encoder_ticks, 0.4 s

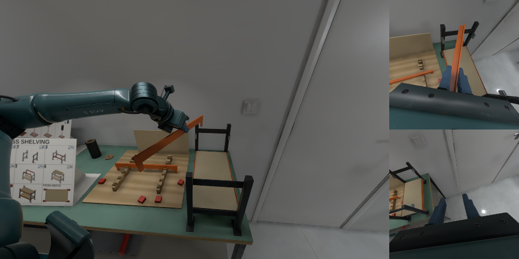R joints 67 80 -18 127 -91 91 32, 406 -327 449, 75 14 -65, 21 -98 2, 40. L joints 129 66 -113 122 -105 61 52, 508 249 349, 70 -12 -70, -16 -99 1, 15. Torso joints 474. Base. Head 23 27. Camera 114 36 572, 82 35 -45, 39 -92 0
2805,2954,1848,3496,1008,3081,2406,40,3510,2796,763,3433,859,2746,2642,15,474,0,0,2048,2310,2354

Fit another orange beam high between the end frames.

2805,2955,1849,3496,1008,3081,2407,40,3511,2796,764,3433,861,2747,2641,0,474,26,-59,2048,2309,2354
